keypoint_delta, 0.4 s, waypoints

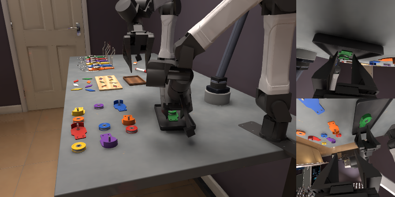R -31 167 770, 13 68 -72, 99 0 17, 50. L 86 304 680, -3 70 71, -100 1 -5, 44. Camera 323, 0 34 94, 100 0 0

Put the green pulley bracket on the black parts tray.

R500500500500500500500500500 L501447482499499500490502500
